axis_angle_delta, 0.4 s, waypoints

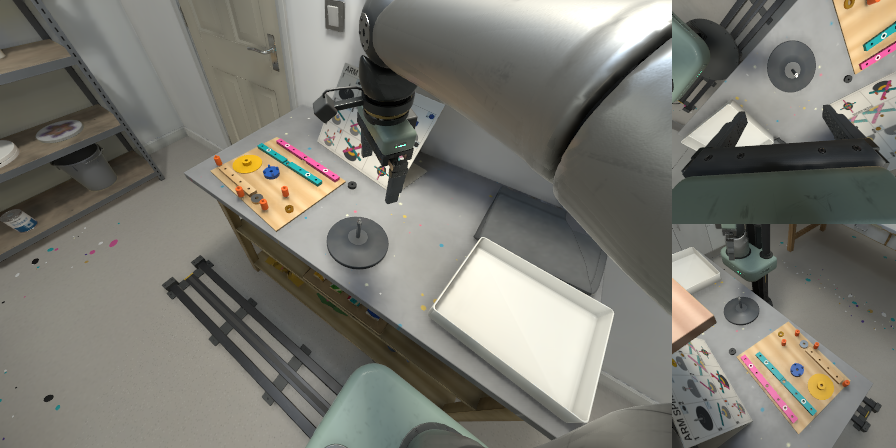R 323 353 313, 13 2 -99, 58 81 9, 110. Base. Camera -8 195 612, 49 38 -78, 61 -79 0

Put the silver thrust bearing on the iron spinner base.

position: 0.0 0.1 -0.1; rotation: -1.00 0.03 -0.03 0.1
base: 0.0 6.0 0.0
